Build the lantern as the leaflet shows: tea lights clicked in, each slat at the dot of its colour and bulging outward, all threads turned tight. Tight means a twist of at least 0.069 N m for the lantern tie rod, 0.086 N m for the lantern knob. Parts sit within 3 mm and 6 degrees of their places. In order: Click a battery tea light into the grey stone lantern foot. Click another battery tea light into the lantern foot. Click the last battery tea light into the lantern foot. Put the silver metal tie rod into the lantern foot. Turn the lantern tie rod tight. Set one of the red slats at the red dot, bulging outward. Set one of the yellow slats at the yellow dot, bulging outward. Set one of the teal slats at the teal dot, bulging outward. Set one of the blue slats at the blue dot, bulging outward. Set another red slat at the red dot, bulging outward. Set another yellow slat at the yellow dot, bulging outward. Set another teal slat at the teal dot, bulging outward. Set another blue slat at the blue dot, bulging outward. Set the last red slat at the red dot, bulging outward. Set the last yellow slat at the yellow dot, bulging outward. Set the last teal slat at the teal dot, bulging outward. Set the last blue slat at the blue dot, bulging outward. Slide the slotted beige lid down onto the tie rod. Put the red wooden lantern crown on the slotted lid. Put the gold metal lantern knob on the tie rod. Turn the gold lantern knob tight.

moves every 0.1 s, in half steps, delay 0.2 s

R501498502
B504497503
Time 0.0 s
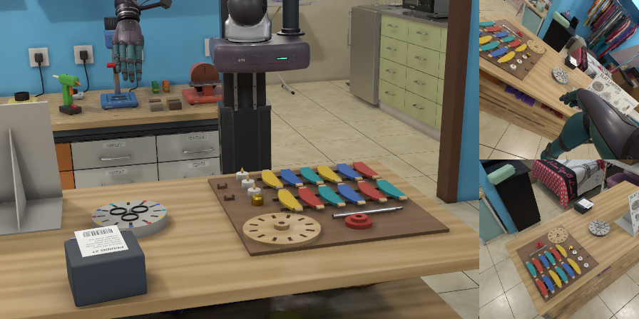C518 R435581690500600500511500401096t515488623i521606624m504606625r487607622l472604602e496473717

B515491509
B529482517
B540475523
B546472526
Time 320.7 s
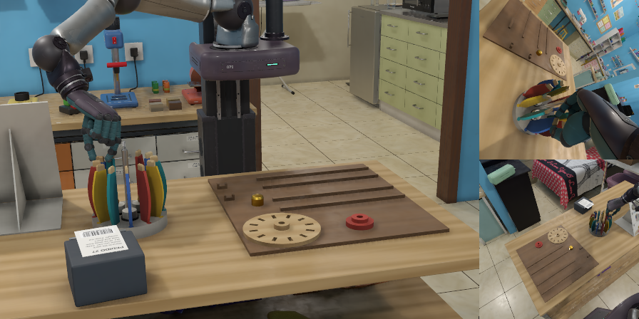C518 R430605586493597476596500471014t515526624i516566626m506544565r490542558l478542553e430530684

Rm500501505r500501503l500500502
Rr500500502l500500502
Rr500500502l500500501
Rl500499501
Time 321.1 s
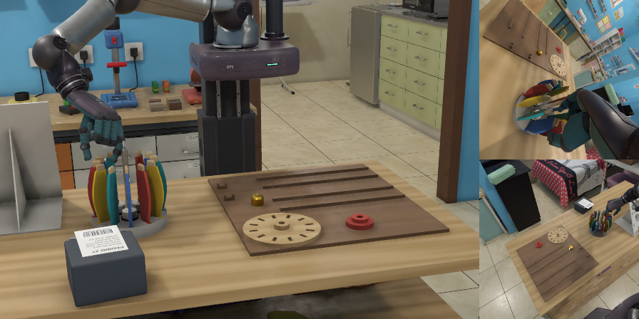C518 R430605586493597476596500471028t515517624i515577625m506543573r490540564l478540557e430530684

hold
R501496502
R501494502l501499501
R502490503
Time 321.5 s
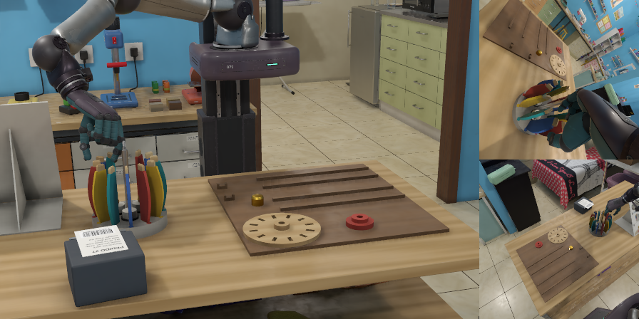C518 R430605586493597476596500471029t515516624i515577625m506544574r490540566l478540559e430530684

R502472503
R502446503
R501424502
R502416503
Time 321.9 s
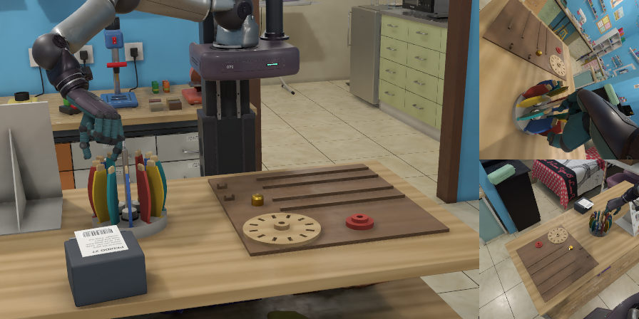C518 R430603586493597476596499471029t515516624i515577625m506544574r490540566l479539560e431528684

R502434503
R502460503
hold
hold
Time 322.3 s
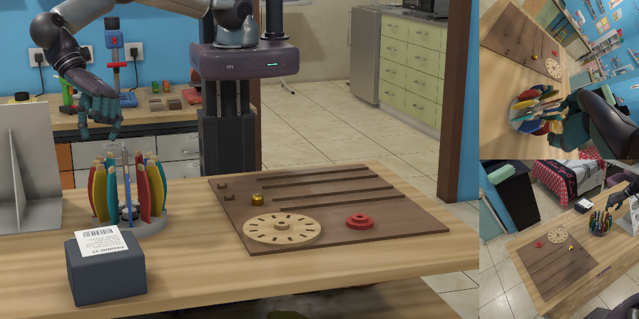C518 R430592586493597476596500471029t515516624i515577625m506544574r490540566l479539560e431523685

R501496502
hold
Ri500501500
Rt500495501i501507501m499500508
Rt500485501i504517501m498507528
Rt500477500i506520500m499533546
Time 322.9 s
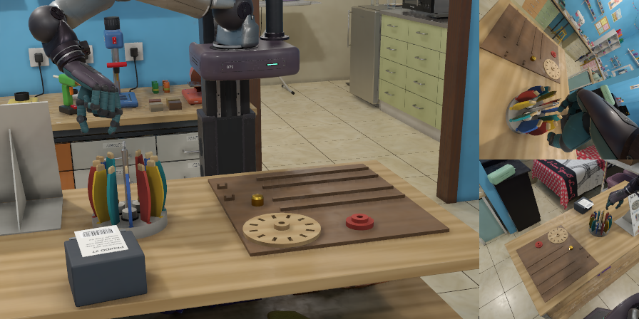C518 R430590586493597476596500471029t515516624i515577625m506544574r490540566l479539560e432522685

Rt500477498i506517499m500557541
Ri505511498m500550522
Ri503508498m502532504
Rm501513499
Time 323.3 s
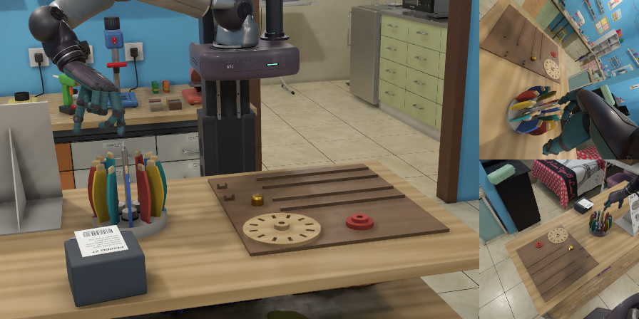C518 R430590586493597476596500471086t515492624i521600626m505585625r490540566l479539560e432522685

hold
hold
R518478498500508500500t500512501i500488501m500491500
R540464492502516499500t500516501i500484501m500488500
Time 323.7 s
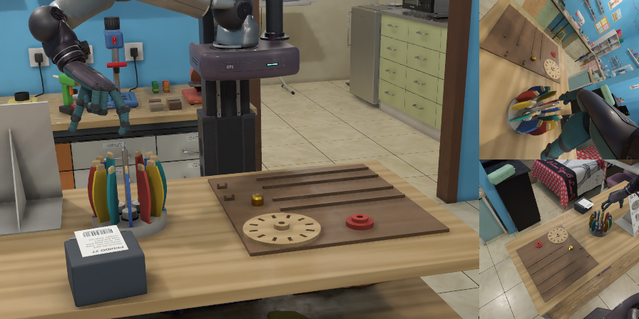C518 R430590586493597476596500471096t515488623i523606624m506606625r490540566l479539560e432522685

R576470482505536497500t500514501i500486501m500488500
R609494474507552496500t500512500i500488500m500488500
R629518468508564495500t500513500i500488500m500488500
R638532465508570495500t500511500i500489500m500488500
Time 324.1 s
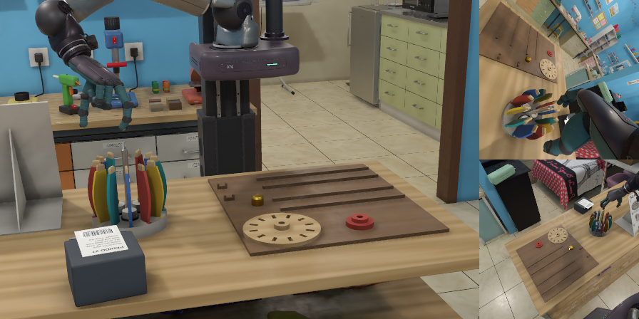C518 R434587585492597478593499464075t515503624i523591625m506595625r490540566l479539560e433518686

R638538465507572493500t500504500i500495500m500494500
R638540465507574493500t500502500i500497500m500495500
R638542465505574492500m500499500
R638540465505574492500t500511499i500494499m500495499r500500498l500500498
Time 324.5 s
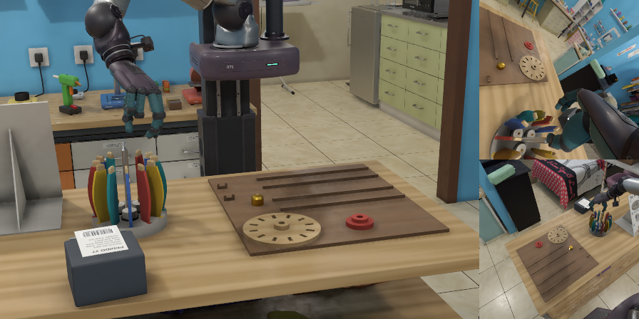C518 R455591579488598487574500433050t515515625i523578626m506581625r490540566l479539560e441506684

R638540465504572491500t500503500i500498500m500498500r500500499l500500499
R637540466502572492500t500510498i500495499m500493499r500501498l500501498
R636540464501572490500t500496500i500503500m500500501r500500501l500500501
R636538464499574491500
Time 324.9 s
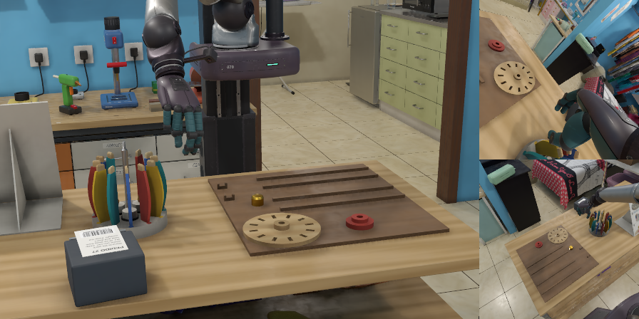C518 R480599574490599497538501407041t515520624i523575625m506577625r490540565l479539558e470496671

R635536462499574491500
R636538461497574492500
R633548463497572492500
R625562466496566493500t500499500
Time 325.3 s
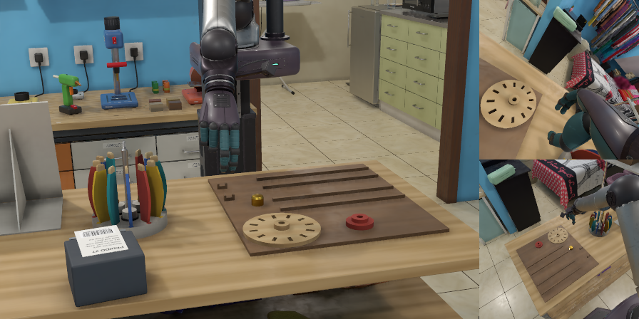C518 R498606569495600501503501400044t515518624i523577625m506577626r490540566l478539559e498496664

R595576475495548496500
R561582485497528499500
R527562495
R509536499
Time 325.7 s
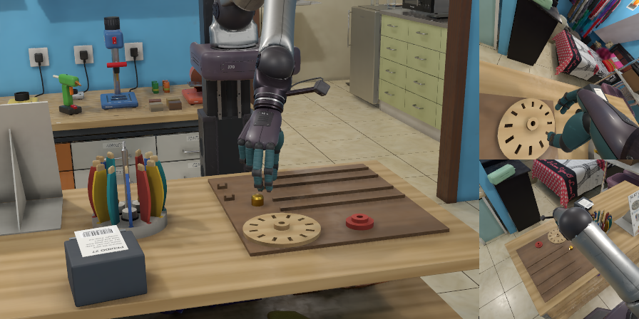C518 R518615564500600501467501406045t515517624i523577625m506577626r490540566l478539559e532512663

hold
hold
R499500503
hold
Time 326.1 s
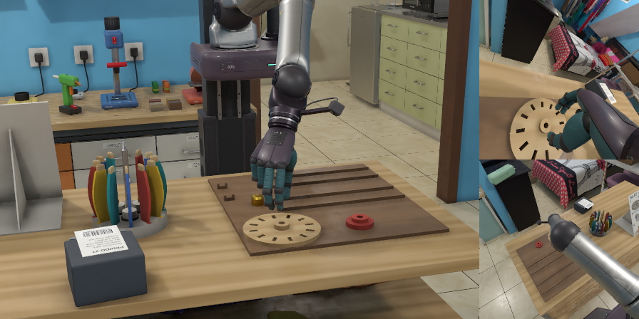C518 R522623563500600500462500407046t515516624i523577625m506577626r490540566l478539559e538520662

hold
hold
R494498502
hold
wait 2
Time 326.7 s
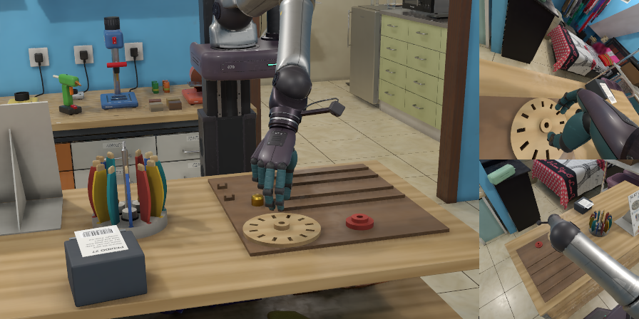C518 R522623563500600500462500407046t515516624i523577625m506577626r490540566l478539559e538521662

hold
R498518501
R498538501
R498556501
R498558501
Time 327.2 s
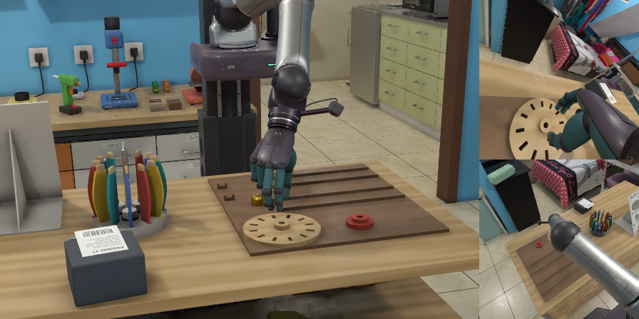C518 R521623563500600500462500407046t515516624i523577625m506577626r490540566l478539559e537521662

R498550501
R498538504
R498522504
hold
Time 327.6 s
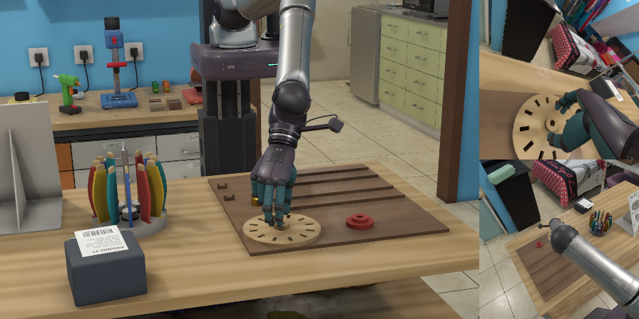C518 R521633563500600501462500407046t515516624i523577625m506577626r490540566l478539559e538529660

R498502501
hold
hold
Rt500505500i500496500m501495500
hold
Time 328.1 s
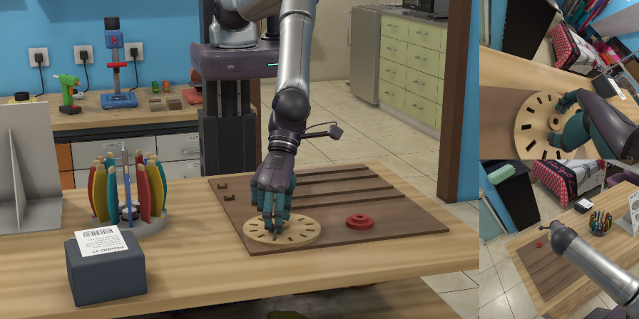C518 R521635563499600500462500407046t515516624i523577625m506577625r490540566l478539559e538530660

R499502503i500496500
Rt500504500i500496500m500495500
Rt500504500m500495500
Rt500504500i500497500m500495500
Rt500505500i500496500m500495500
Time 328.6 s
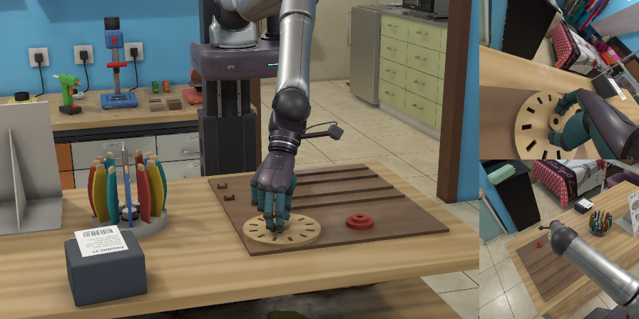C518 R521635563500600500462500407038t515519624i523572625m507571625r490540566l478539559e538530660

Rt500505500m500495500
Rt500506500i500497500m500495500
Rt500506500i500497501m500499500
Rt500507500i500497501
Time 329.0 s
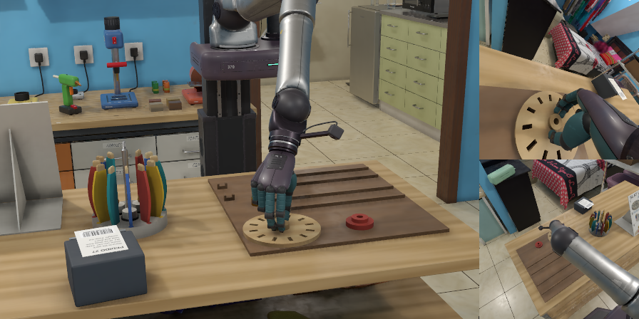C518 R521635563500600500462500407030t515521625i523567625m507565625r490540566l478539559e538530660

Rt500507499i500496500
Rt500502499i500493499
Ri500495499
Rt501508499i500497499m500497499
Rt501514497i499496498m499495498r500501498l501501498
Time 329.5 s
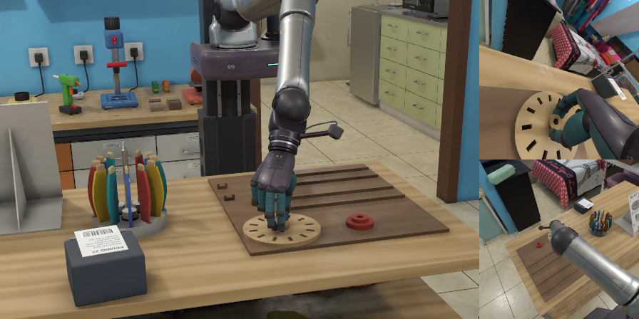C518 R521635563500600500462500407026t515522625i524563626m507564625r490540566l478539559e538530660

R498500504t502518496i499495498m499494498r500500497
R497488502t501516496i499494498l501500497
R497468502t501515497i499493498m500495498r500500497l500500498
R496434500t501514497r500500497l500500498
R492402503r500500497l500500498
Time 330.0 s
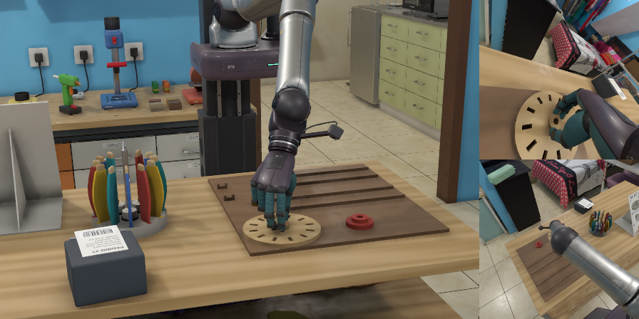C518 R521635563500600500462500407023t515526624i524564625m506563625r490540563l479540557e538529660

R472376508
R447366514500502500500r500500497l500501498
R414374521
R389392527r500501497l500501498
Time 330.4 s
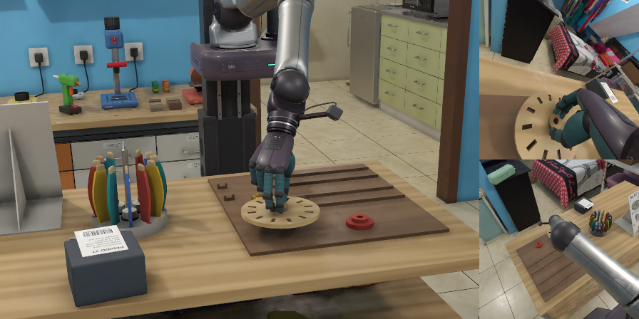C518 R519620563500600500462500407023t515526624i524564625m506563625r490540560l479540554e535515663

R369412533
R359426535
R353434536500502500500r499501499l500501499
R351436537
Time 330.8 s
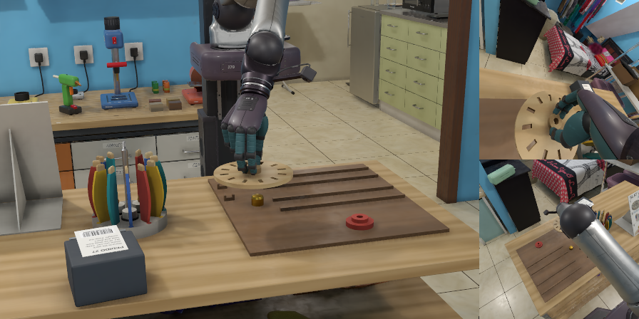C518 R502603567500600500461500408023t515526624i524564625m506563625r490541557l478541552e523500666

R352438539
R352436539r500502499
R351438537500502500500
R351438537
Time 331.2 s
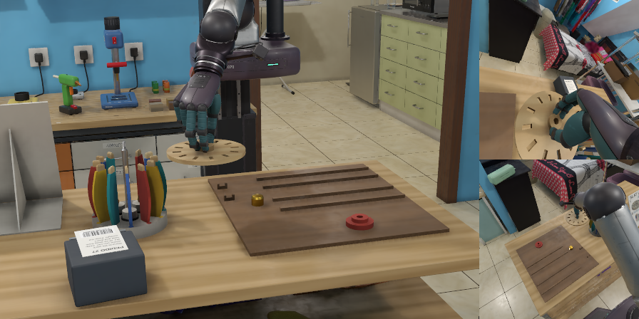C518 R482594571499600500461500408023t515526624i524564625m506563625r490541556l478542551e511492668

R351448537
R355462537
R384498530
R421532521
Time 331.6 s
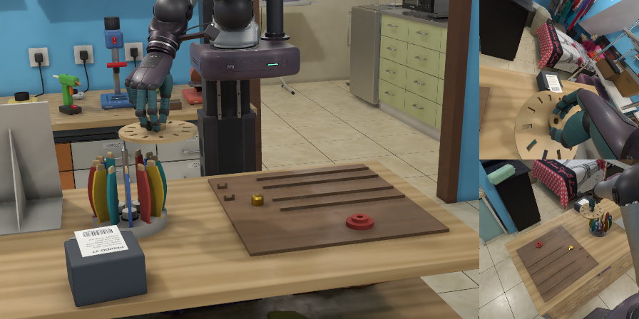C518 R455584577499600500460500408023t515526624i524564625m506563625r490543556l478542551e490485674

R463540512
R484528505
hold
hold
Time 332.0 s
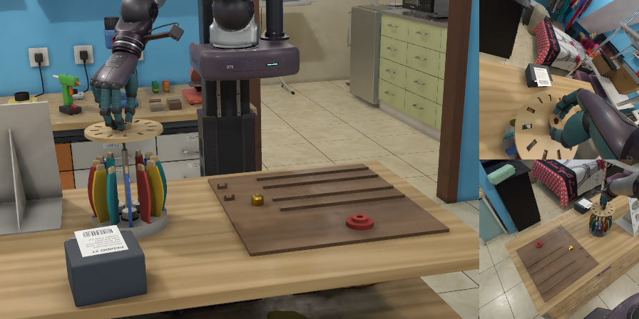C518 R442588580500600500460500408023t515526624i524564625m506563625r490543556l478542551e481487674

hold
hold
hold
hold
R504498502
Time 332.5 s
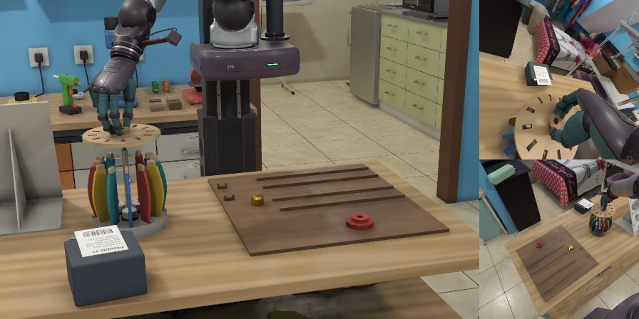C518 R442588580499600500460500408023t515526624i524564625m506563625r490543556l478542551e481487674

hold
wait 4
R502500503500502500500
R502502503
R502504503501502497500
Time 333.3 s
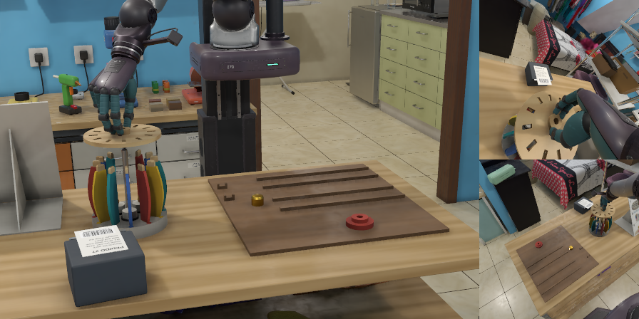C518 R442589580499600500460500408023t515526624i524564625m506563625r490543556l478542551e482487674

R502508503
R499510503
R499512503500500500500
R499512503
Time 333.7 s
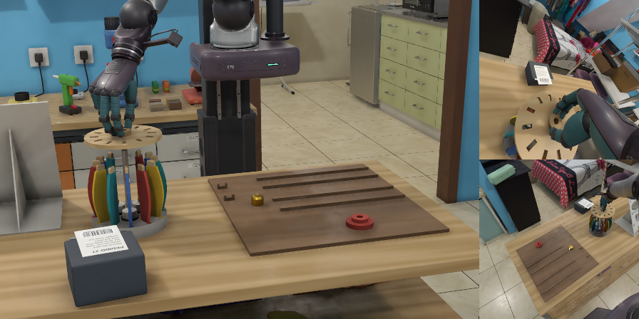C518 R443590581501600501459501409023t515526624i524564625m506563625r490543556l478542551e481488673

R501512502
R502512503
R502514503
R502514503
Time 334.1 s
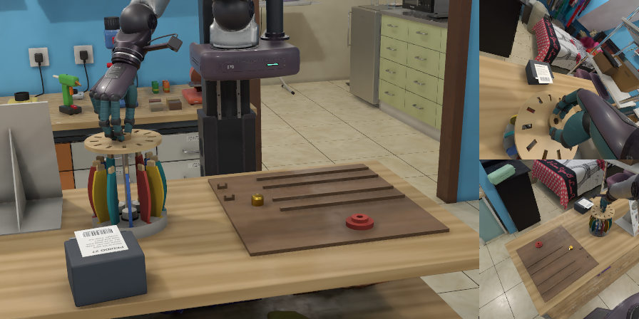C518 R443592580500600501459501409023t515526624i524564625m506563625r490543556l478542551e481489672

R499514503
R499514503
R499512503
R501512502
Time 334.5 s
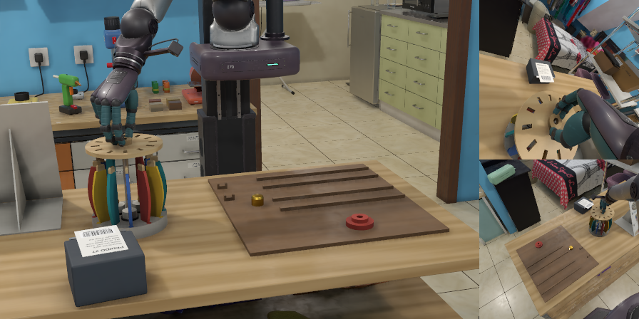C518 R443594581500600501459501409023t515526624i524564625m506563625r490543556l478542551e481490672

R501512502
R501514502
R499512503
R499510503
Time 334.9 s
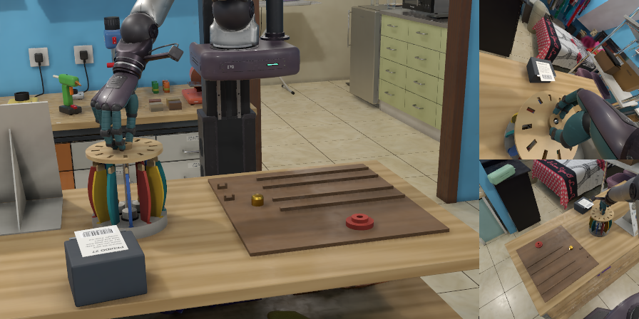C518 R443597580500600501459501409023t515526624i524564625m506563625r490543556l478542551e480491671

hold
hold
hold
hold
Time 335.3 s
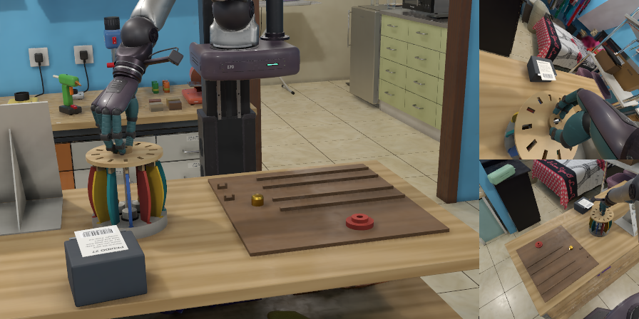C518 R443599581500600501459501409023t515526624i524564625m506563625r490543556l478542551e480492670

R501500502
R502502503
R502506503
R500506504
R499508503
R499508503
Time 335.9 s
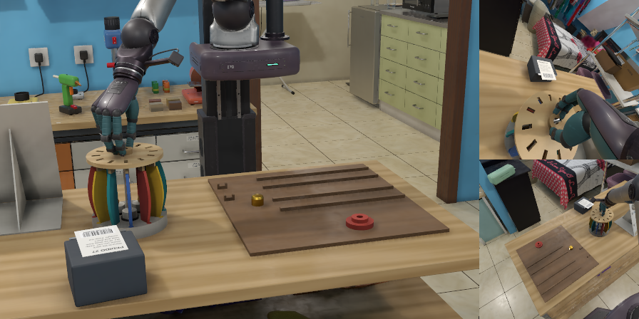C518 R443599581500600501459501409023t515526624i524564625m506563625r490543556l478542551e480492670

R501510502
R501510502
R501510502
R501510502
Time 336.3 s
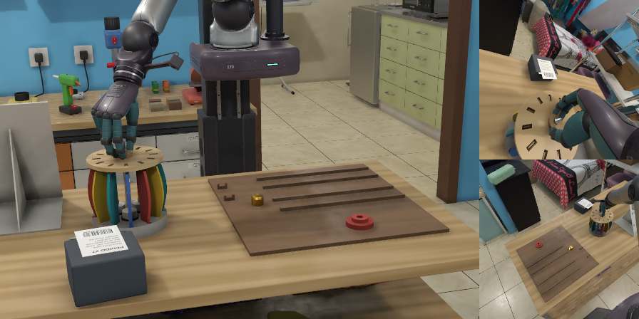C518 R443601581500600501459501409023t515526624i524564625m506563625r490543556l478542551e480493669

R499508503
R499508503
hold
R501498502
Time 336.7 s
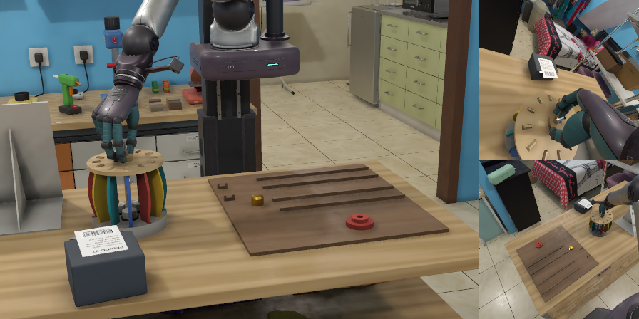C518 R443603581500600500459501409023t515526624i524564625m506563625r490543556l478542551e479494669

hold
hold
hold
hold
hold
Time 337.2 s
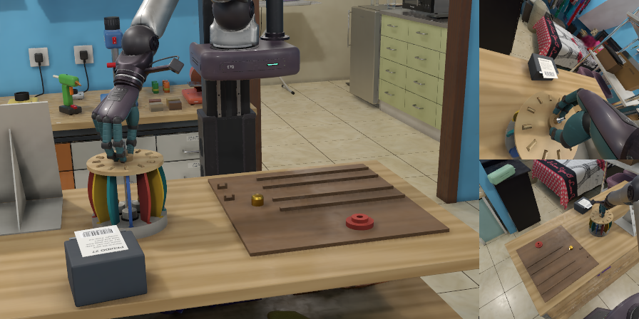C518 R443603580500600501459501409023t515526624i524564625m506563625r490543556l478542551e479494669

Rt500511498
Rt500505499i499497499m500498499
Rt500499500i500501500m500501500
Rt500497500i500503500m500503500
Rt500496500i500505500m500505500
Rt501487500i500515500m500516500r500498504l501498502
Rt501480499i500522500m500523500r500499504l500499502
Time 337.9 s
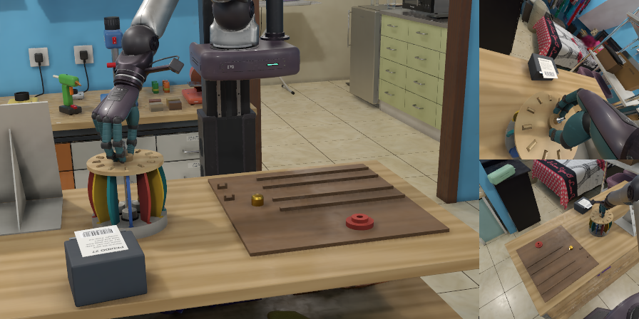C518 R443603580500600501459501409029t514523625i524567625m506566625r490543556l478542551e479494669

Rt501484500r500498507l501498505
Ri500511500l500500504
Rt500498500i500503500r500500504l500499502
Rr500500502l500500502
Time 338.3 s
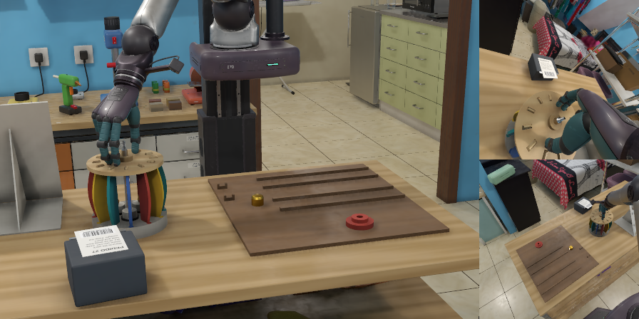C518 R443603580500600501459501409070t515504625i524589626m506588625r490541562l479540556e479494669

Rr500500502
hold
R500496504r500500502l500500502
R500492504
R502468503
R508440502l501499501
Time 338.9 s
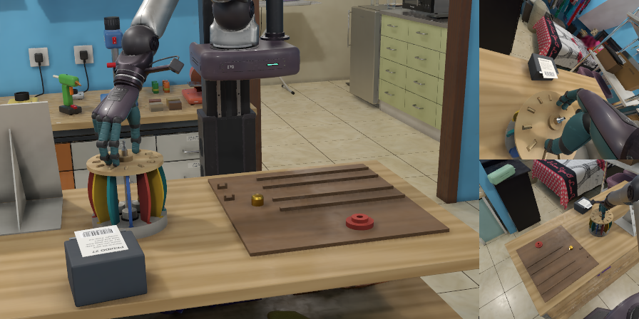C518 R443603580500600501459501409070t515504624i524590626m506589625r490541565l478540558e479494669

R541428498
R585436496l501500500
R627470491
R649502489
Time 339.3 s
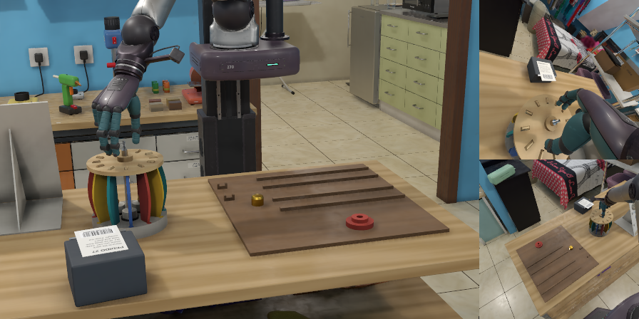C518 R445595580500600500459500409070t515504624i524590626m506589625r490541566l479539560e485489672

R656526489
R658538488
R658542488
R658542488
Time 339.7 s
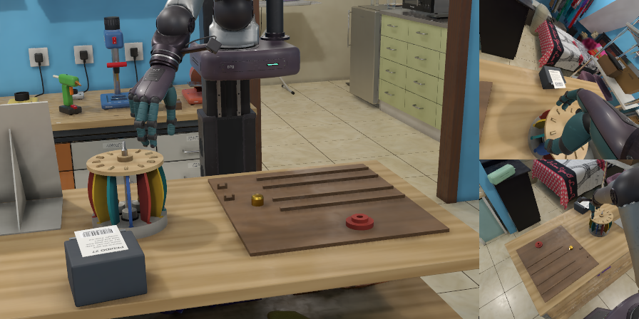C518 R468595579500600501459501409070t515504624i524590626m506589625r490541566l479539560e503489670

R659544490
R659544490
R658544488
R658544488498500501500
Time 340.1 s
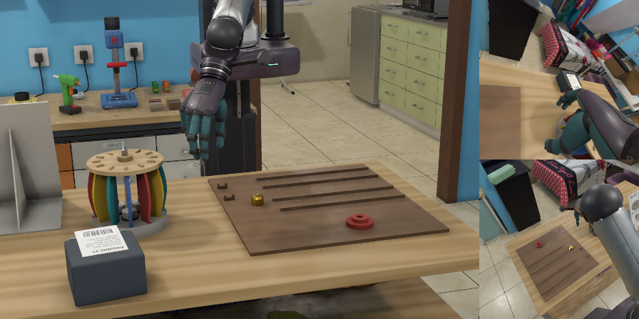C518 R490601577500600501459501409070t515504624i524590626m506589625r490541566l479539560e519493669

R656544489
R656544489
R656544489
R656544489
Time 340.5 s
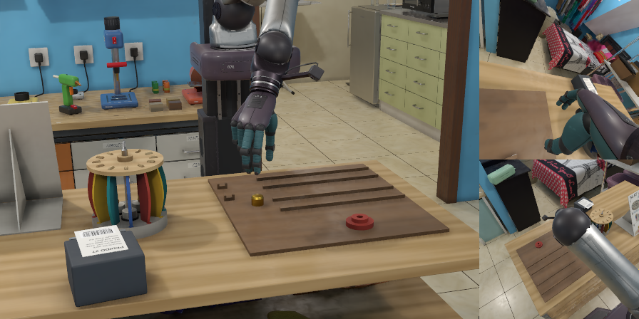C518 R519609575500600500459500409070t515504624i524590626m506589625r490541566l479539560e542506672

R655546487
R653548488
R634552491
R607554494
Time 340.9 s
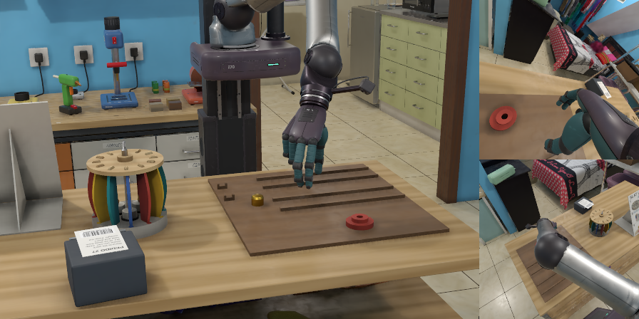C518 R541615573500600500459500409070t515504624i524590626m506589625r490541566l479539560e553516675

R564542497
R532526499
hold
hold
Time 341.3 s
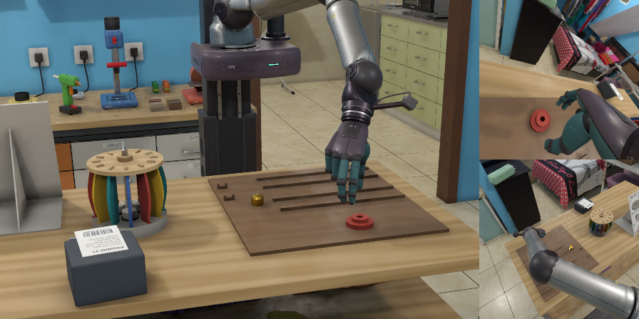C518 R561624572499600500459500409070t515504624i524590626m506589625r490541566l479539560e560531676

hold
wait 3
R494498502
hold
hold
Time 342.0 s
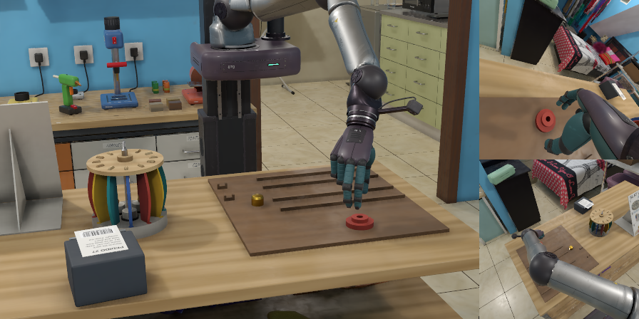C518 R561625572500600500459500409070t515504624i524590626m506589625r490541566l479539560e560531676

hold
hold
R497514492
R498532482
R496552479
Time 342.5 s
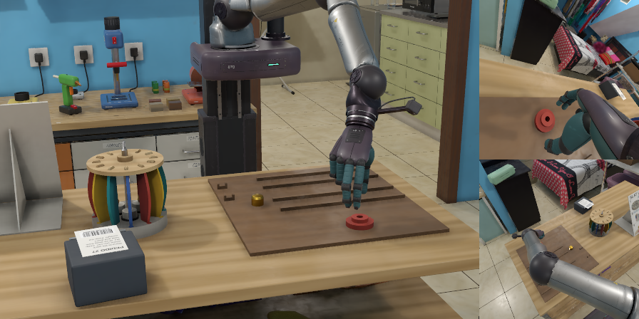C518 R561625572500600500459500409070t515504624i524590626m506589625r490541566l479539560e560531676

R498558482
R497552492
R499540498
R498524501
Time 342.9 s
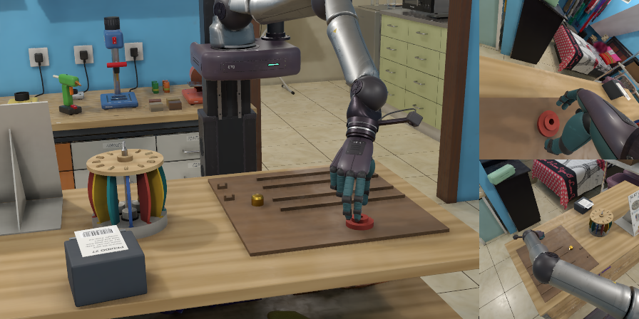C518 R561632569500600500459500409070t515504624i524590626m506589625r490541566l479539560e558538673

hold
hold
R497500502
hold
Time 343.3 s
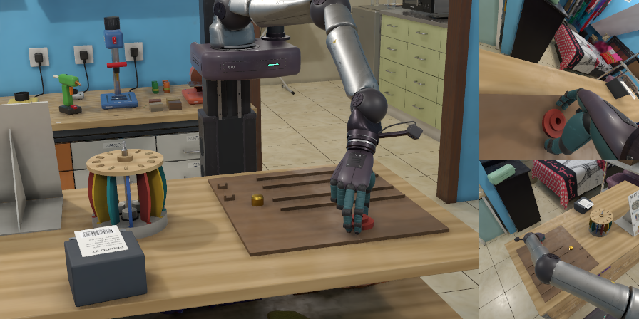C518 R561637568500600500459500409070t515504624i524590626m506589625r490541566l479539560e558542672

hold
Rt500505500i500496500m500495501
hold
Rt500505500i500496500m500495500
Rt500504500i500496500m500495500
Rt500504500i500496500m500495500
Rt500504500i500496500m500495500
